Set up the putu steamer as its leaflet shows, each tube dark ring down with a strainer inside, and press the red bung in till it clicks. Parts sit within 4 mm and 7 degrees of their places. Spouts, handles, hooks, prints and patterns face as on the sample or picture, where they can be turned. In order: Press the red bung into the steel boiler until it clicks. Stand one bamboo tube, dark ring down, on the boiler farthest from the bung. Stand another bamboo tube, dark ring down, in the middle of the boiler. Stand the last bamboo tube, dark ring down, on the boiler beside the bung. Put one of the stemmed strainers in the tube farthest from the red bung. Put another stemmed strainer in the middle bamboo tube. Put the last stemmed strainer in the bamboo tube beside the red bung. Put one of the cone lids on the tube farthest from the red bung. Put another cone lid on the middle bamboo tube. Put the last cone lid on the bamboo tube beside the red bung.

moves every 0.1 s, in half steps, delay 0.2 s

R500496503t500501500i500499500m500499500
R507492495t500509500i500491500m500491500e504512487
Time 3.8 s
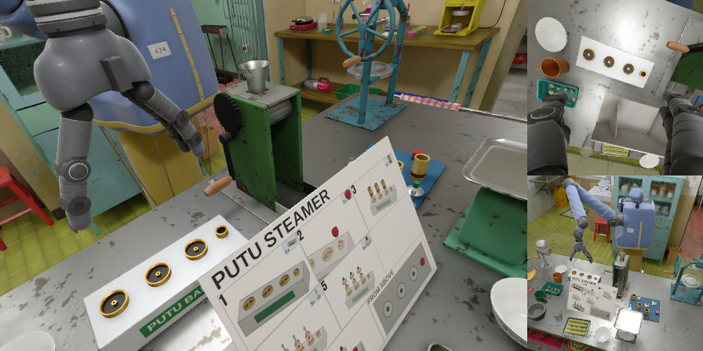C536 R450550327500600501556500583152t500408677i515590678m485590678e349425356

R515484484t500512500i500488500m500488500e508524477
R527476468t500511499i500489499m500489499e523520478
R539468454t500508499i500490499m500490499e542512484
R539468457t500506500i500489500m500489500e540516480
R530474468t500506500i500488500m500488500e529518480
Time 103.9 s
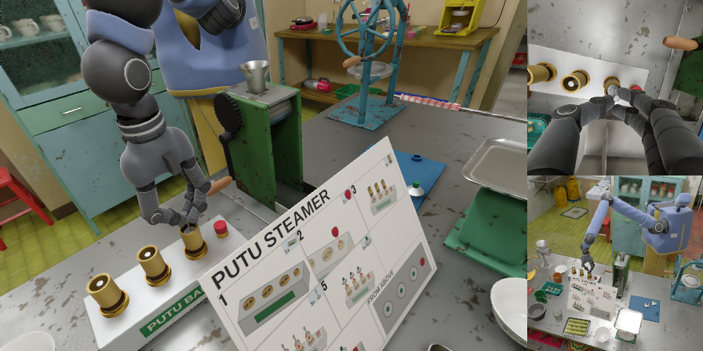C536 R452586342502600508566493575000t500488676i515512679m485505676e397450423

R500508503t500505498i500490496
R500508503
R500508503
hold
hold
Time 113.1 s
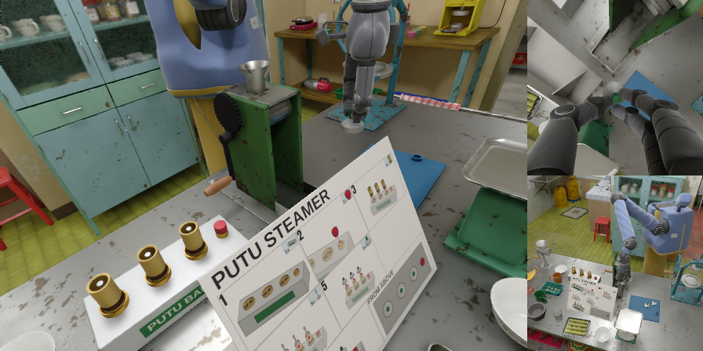C536 R532560379499600506521494598002t500486676i515515678m485505676e435432421

R374502463500530503500
R374500460500530503500i500491497m500499500
R373498455499528501500
R376498449499528501500
R377498444500528503500
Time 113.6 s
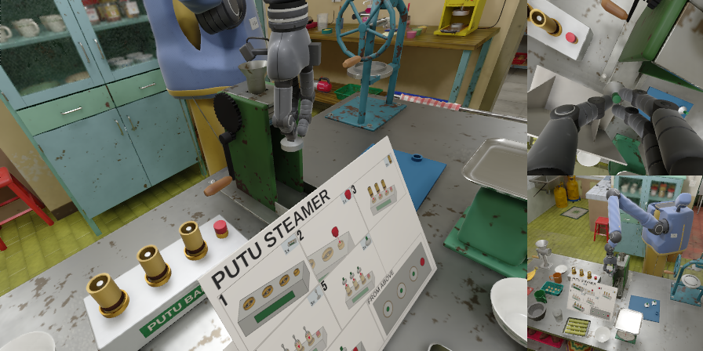C536 R499561368501600507546493589001t500486676i515515678m485505676e412434427

R381500440500526503500
R383500436497526503500
R388498433497524503500
R389498428499524501500
R392500425499522501500
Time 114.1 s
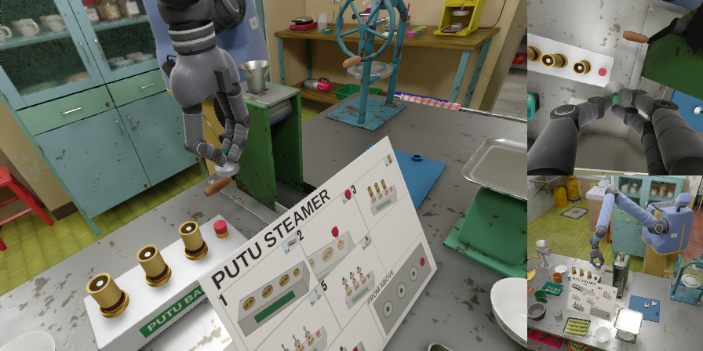C536 R468562351503600507566493575001t500486676i515514678m485504676e400436431

R395500422499520501500
R395500422499518501500
R396506421497516503500
R399520424497510503500
R406536430497506503500
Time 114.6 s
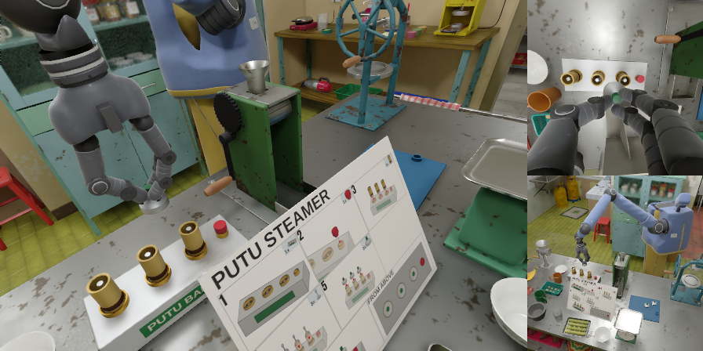C536 R439563330504600507579493561001t500486676i515514678m485504676e399441427

R425558445
R450568463
R477560481
R494542497
R503518503
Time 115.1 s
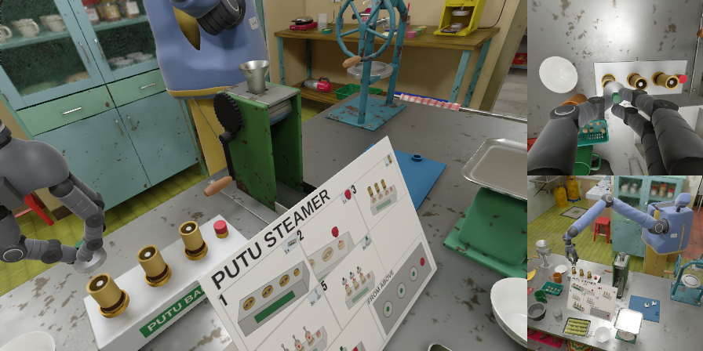C536 R419577314504600506582493557001t500486676i515514678m485504676e401453419

hold
hold
hold
hold
hold
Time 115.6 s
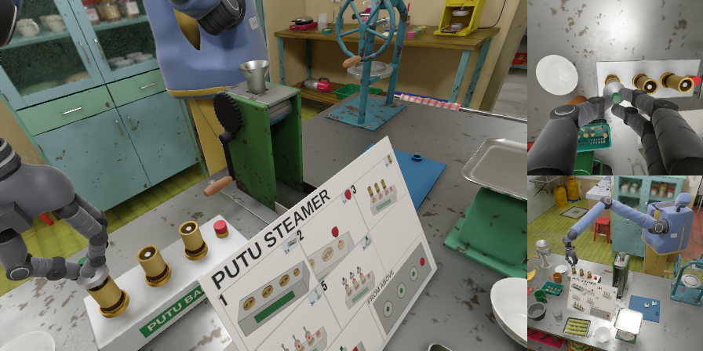C536 R419581314503600505582494557001t500486676i515514678m485504676e400454418

R500498503
R502498504
hold
Rt500505499i500490496
hold
hold
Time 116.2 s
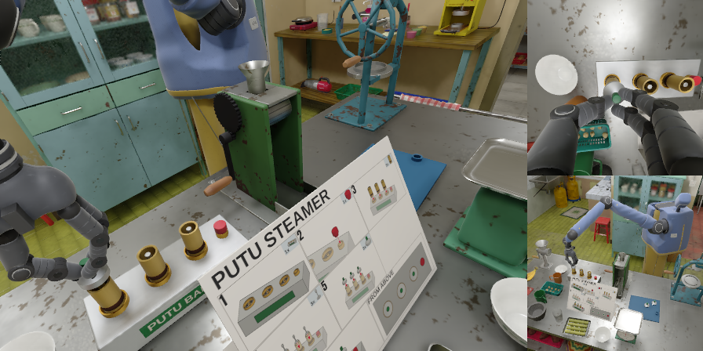C536 R420581314503600505582494557001t500486676i515514678m485504676e400454418

R499500501501500501500
R499504501503500503500
R500508500504500504500
R500508500504500504500
R500508503503500503500
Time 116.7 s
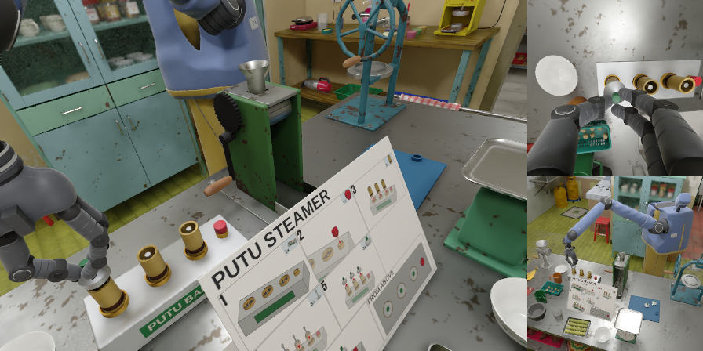C536 R419582314502600507582495557001t500485677i515514678m485504676e403455416

R499508504
R499508504
R500508503
R500508503
R500508503
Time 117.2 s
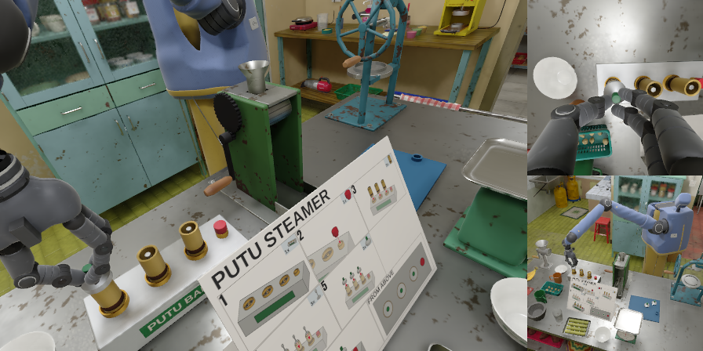C536 R419585314500600509582495557001t500485677i515514678m485504676e404457415

R500508503
R500506503
R500504503
R500496503
hold
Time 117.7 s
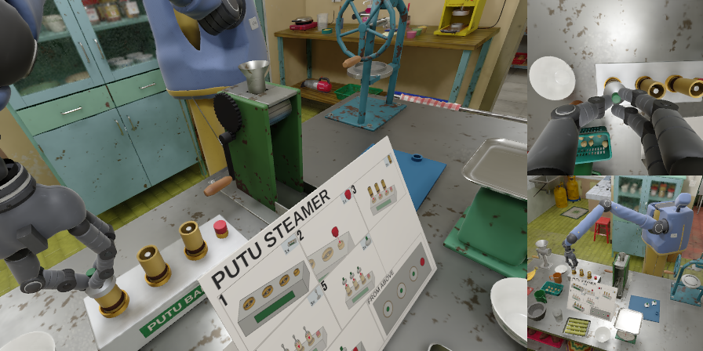C536 R419588314500600509582495557001t500485677i515514678m485504676e404458414

hold
hold
hold
hold
Rt500504499i500493498
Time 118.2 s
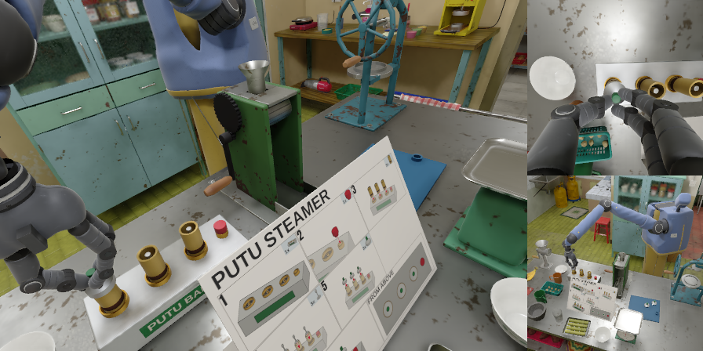C536 R419587314500600509582495557001t500485677i515514678m485504676e404458414

Rt500501500i500498500
Rt500499500i500501500m500501500
Rt500498500i500502500m500503500
Rt500496499i500503499m500504500
Rt500496499i500504499m500505500
Rt500497500i500503500
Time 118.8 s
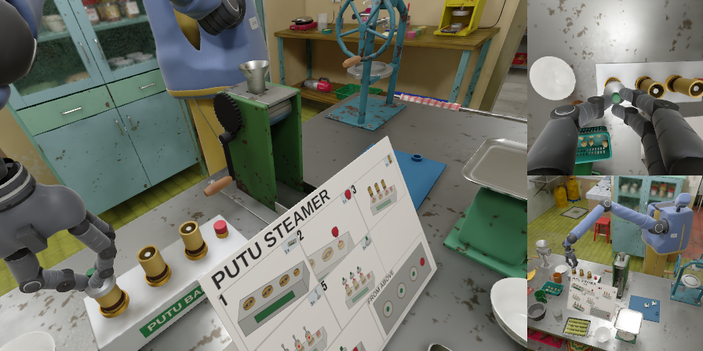C536 R419587314500600509582495557005t500483677i515516679m485506676e404458414

Rt500499500i500500501m500508501
R500494503t500497500i500502500m500511501
R500482503m500510502
R504464504
R520444510
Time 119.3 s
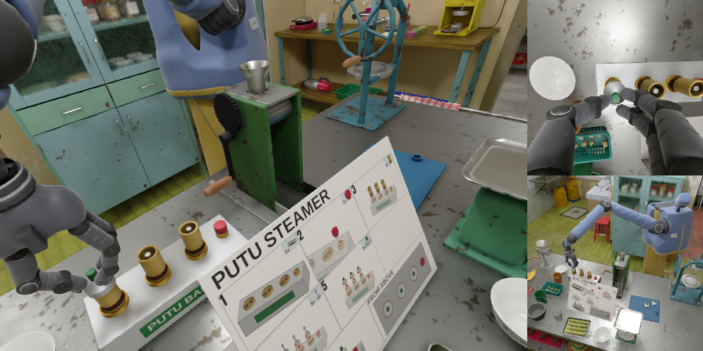C536 R419587314500600509582495557016t500479676i515519678m485517677e404457414

R543436518
R576440532501498501500
R605450542500496500500
R620462547500490500500
R622472547501484499500
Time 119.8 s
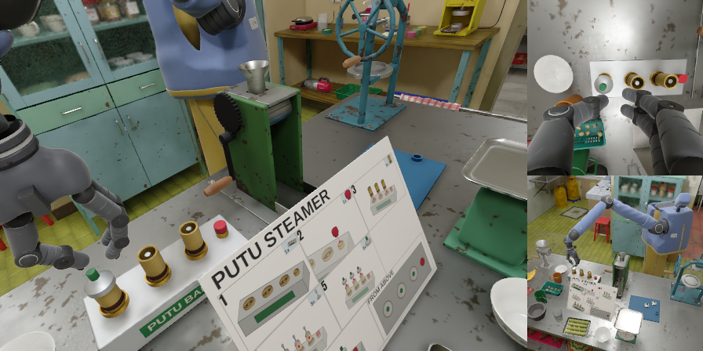C536 R431573319499600509581495558021t500478676i515521678m485520678e407447419

R624480548501480499500
R624482548501478499500
R622482550501476499500
R621484551500474497500
R621484554500472497500
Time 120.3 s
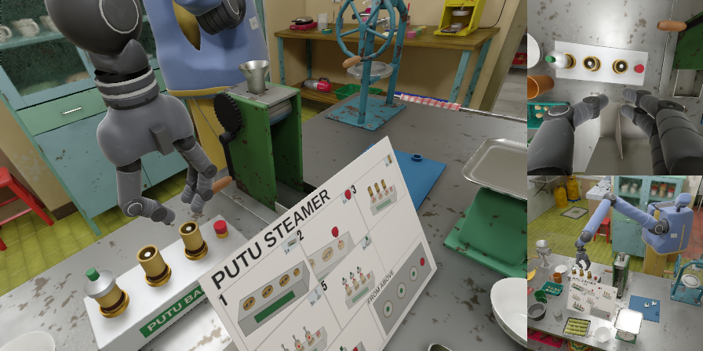C536 R464567332498600508571496571021t500478676i515521678m485520678e416441420

R619484560501472496500
R616486563501470496500
R613486566500468497500
R612484570501468499500
R609484573501468499500
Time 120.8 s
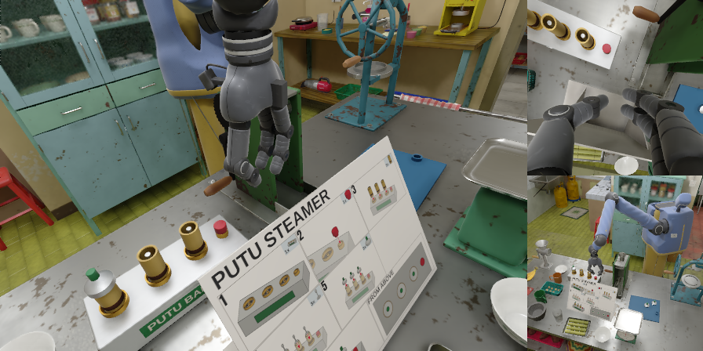C536 R496564347497600507549495587021t500478676i515521678m485520678e427438419

R608484577501466496500e557488498
R606484583501466496500
R600482586501466496500
R599484588503466497500
R599484591503468497500
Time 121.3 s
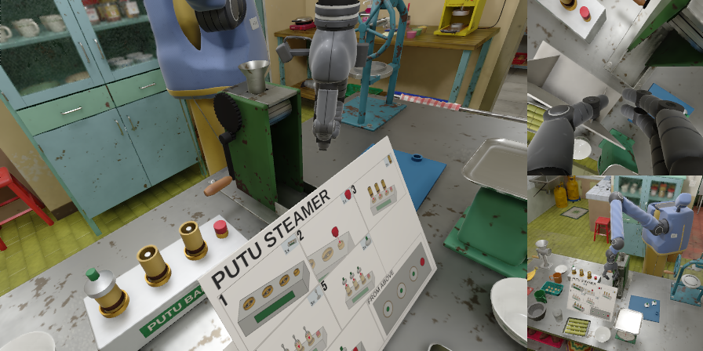C536 R525561367495600506520495598021t500478676i515521678m485520678e441432421

R596486594501468499500
R592488598501468496500
R589494598501470496500e563488509
R586506598503472497500
R588522597503474497500
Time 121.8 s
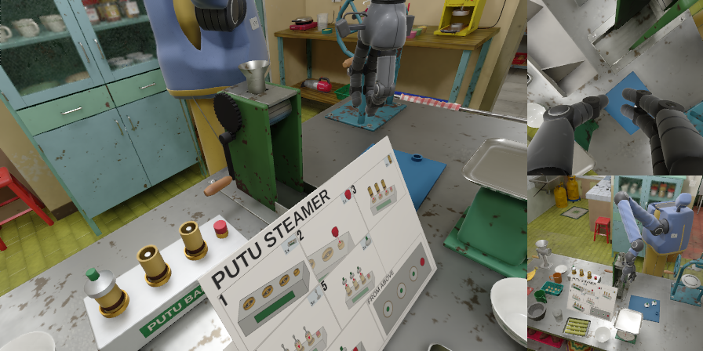C536 R551558392495600505490495599021t500478676i515521678m485520678e458427424

R583546590503476497500
R573566580503478497500e575546474
R560588568501478499500e570568459
R548606555501482496500e571570462
R534618540501488496500e569564469
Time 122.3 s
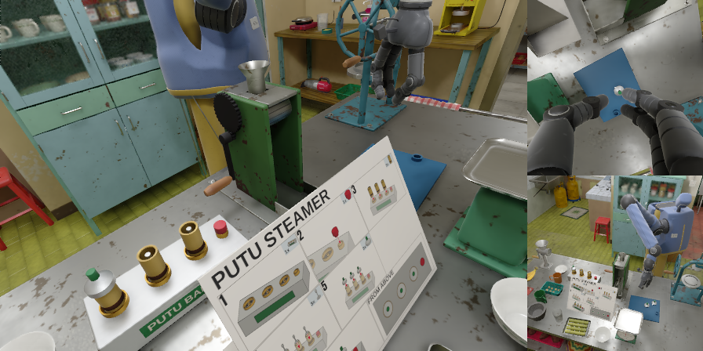C536 R572570416494600505467494594021t500478676i515521678m485520678e480433422

R522620529500494497500e565566470
R511614518e554568471
R505598510e541562476
R500572503e527548479
R497546500500500497500e516534485
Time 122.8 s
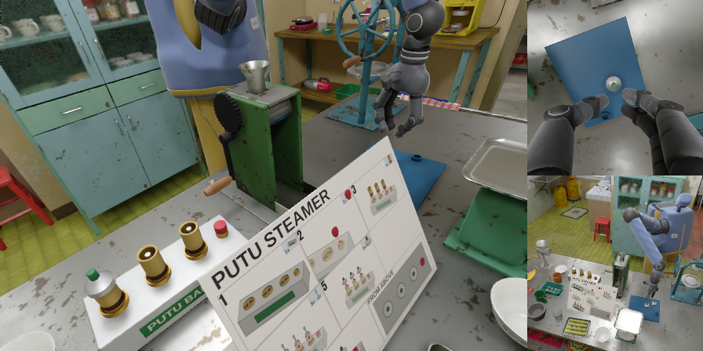C536 R579601424493600504460493591021t500478676i515521678m485520678e497448417

R497518500
hold
R499496501
hold
hold
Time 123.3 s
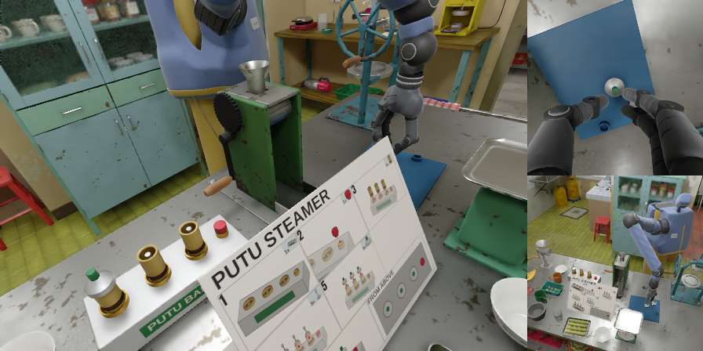C536 R580610424495600504460494591021t500478676i515521678m485520678e499451415

hold
hold
R496496502
hold
hold
R500498503
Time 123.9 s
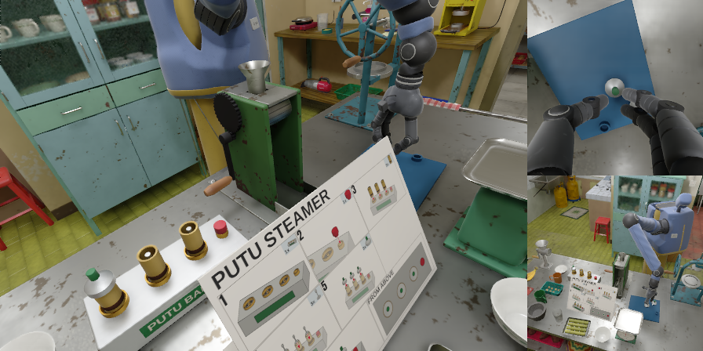C536 R579610424495600504460494591021t500478676i515521678m485520678e499451415

R500508503
R499520504501500499500
R497526503
R497526503t500504500i500496500m500496500
R499524504i500495500m500495500
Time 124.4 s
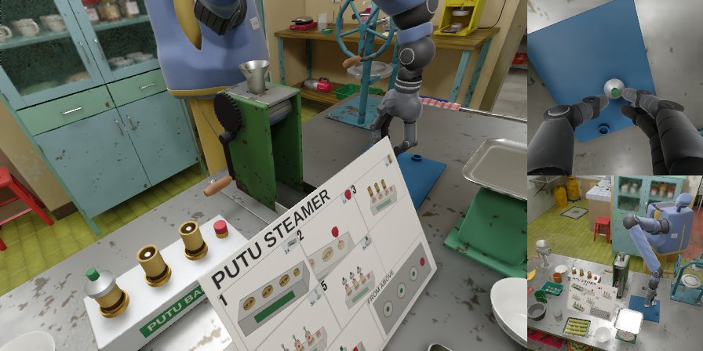C536 R579613425495600505460493591021t500478676i515521678m485520678e500453414

R499518504t500504500m500495500
R497508503t500504500i500495500m500495500
Rt500504500i500495500m500495500
Rt500504500i500495500m500495500
Rt500499500i500500499m500495500
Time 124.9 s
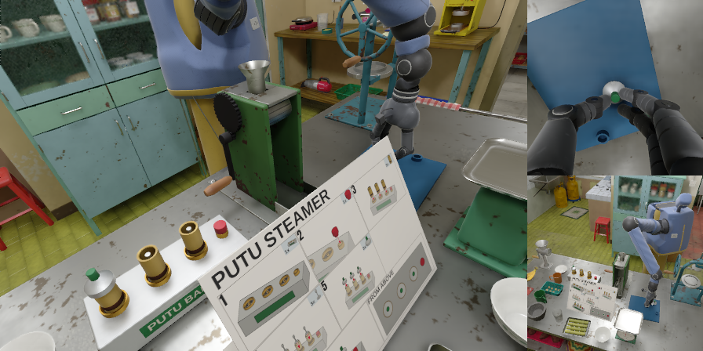C536 R579619425495600505460493591008t500483676i515515678m485514678e502457413

Rm500494500
Rt500504499i500496499m500499499
Rt500507498i500494499m500498498
Rt500509497i500492498m500497498
R499494501i500492497
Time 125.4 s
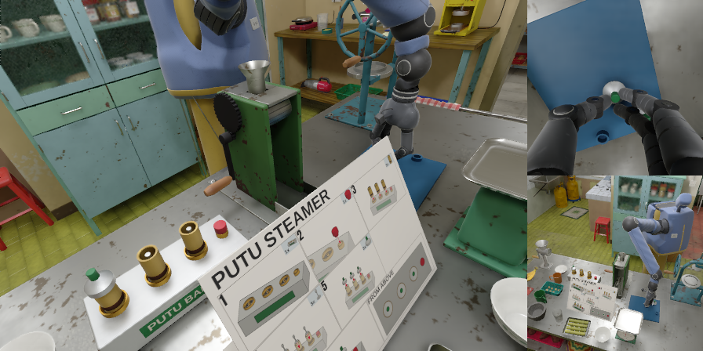C536 R579619425495600505460493591004t500484676i515515678m485508677e501457413

R499482501i500491497m500498499
R500466503
R499440501
R496418502
R493392499500502500500
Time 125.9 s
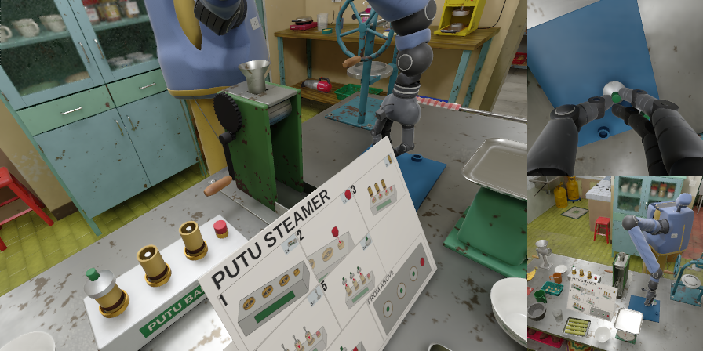C536 R579612424495600505460494591002t500486676i515515679m485505676e498453414

R490378493499504501500
R485370486499510501500
R479370478500514503500
R466378466501518501500
R454390452499522501500
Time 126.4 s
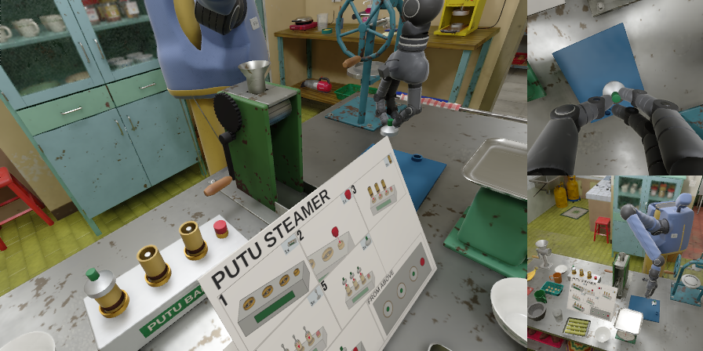C536 R576581421496600505465494594002t500486676i515515679m485505676e482438418

R438412435499524501500
R426438421500526503500
R417470410500528503500
R411494405499530501500
R407508406499530501500e433526482
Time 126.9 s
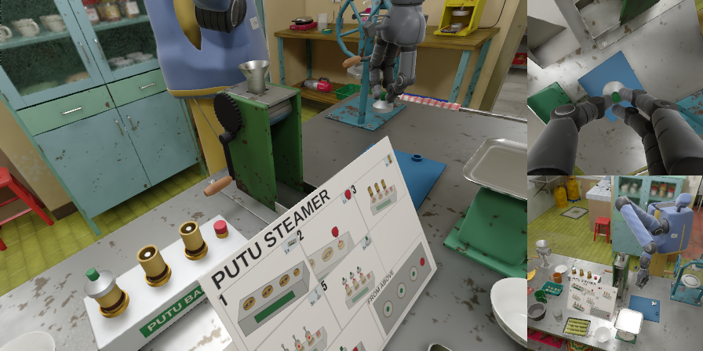C536 R562562405498600506484494599002t500486676i515515679m485505676e463434419

R403508408499532501500
R400508411497532503500
R397508414497532503500
R396508418499532501500
R396508418499532501500
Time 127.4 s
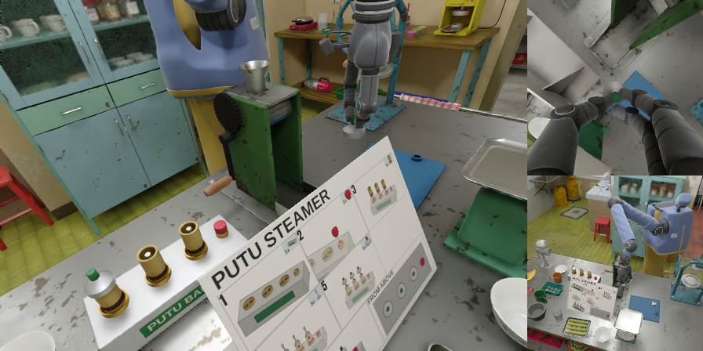C536 R535564378499600507515493599002t500486676i515515679m485505676e438441414

R390510421497532503500e450514501
R389510426497532503500e455510505
R387508431497532503500
R384508437499530501500
R381508440499530501500
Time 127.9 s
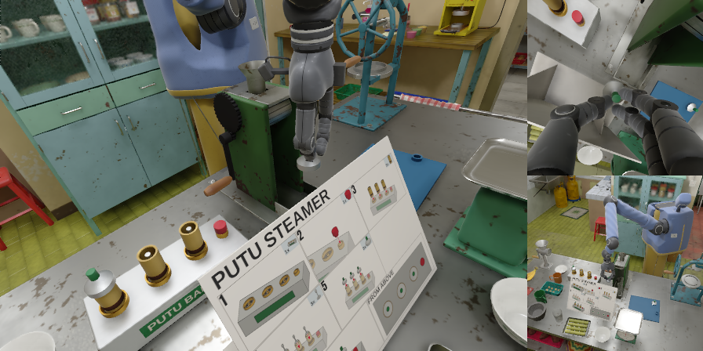C536 R508567357501600507543493590002t500486676i515515679m485505676e421445416

R380508447499528501500
R376508452497524503500
R375506456497522503500
R375506459499522501500
R375508462499518501500
